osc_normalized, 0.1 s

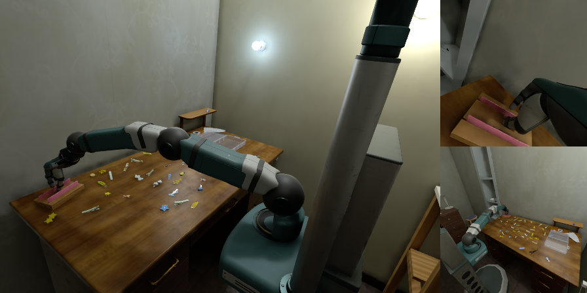R 830 248 789, 3 12 -99, 99 14 5, 9, tips 15 30 124, 15 64 125, 6 44 75. Base. Camera -67 573 1342, 47 -79 -41, -84 -54 8

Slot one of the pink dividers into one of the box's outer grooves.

[0.000, 0.000, 0.000, 0.000, 0.000, 0.000, 0.84, 0.000, 0.016, 0.000, 0.005, -0.014, 0.000, 0.000, 0.000, 0.000, 0.000, 0.000, 0.000]
